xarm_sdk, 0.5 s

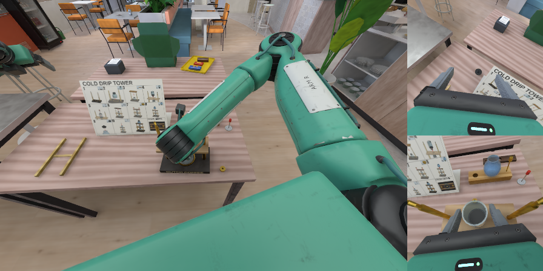R 482 -57 951, 70 -15 -69, -21 -98 1, 66. L 836 417 1123, 72 12 -69, 16 -99 0, 101. Base. Camera 129 -24 1362, 61 -21 -77, -33 -94 0
right.set_servo_cartesian([481.5, -56.5, 951.2, 179.5, -46.0, -11.7])
right.set_gripper_position(514)
left.set_servo_cartesian([836.4, 417.4, 1122.6, -179.6, -46.7, 9.1])
left.set_gripper_position(778)
base.move(0.0, 0.0, 0.0)

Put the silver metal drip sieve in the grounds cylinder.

right.set_servo_cartesian([486.3, -71.8, 1027.9, 179.5, -45.7, -11.5])
left.set_servo_cartesian([836.1, 418.0, 1122.7, -179.6, -46.8, 9.1])
